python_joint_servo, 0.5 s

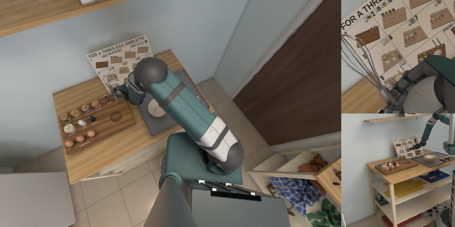R joints -57 56 102 -38 92, 408 587 1021, -11 92 -38, 94 -2 -33, 10, tips 15 33 124, 21 58 125, 4 58 125. Torso joints 800. Base. Camera -2 179 1727, 39 4 -92, 10 -100 0
arm.servo_j([-0.987, 0.983, 1.773, -0.655, 1.613])
arm.gripper.move(0.010)
arm.move_thumb(0.015, 0.033, 0.124)
arm.move_index(0.021, 0.058, 0.125)
arm.move_middle(0.004, 0.058, 0.125)
torso.move(0.800)
base.move(0.000, 0.000, 0.000)

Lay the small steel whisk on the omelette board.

arm.servo_j([-1.034, 1.213, 1.460, -0.845, 1.440])
arm.gripper.move(0.000)
arm.move_thumb(0.016, 0.051, 0.117)
arm.move_index(0.020, 0.046, 0.121)
arm.move_middle(0.004, 0.052, 0.123)
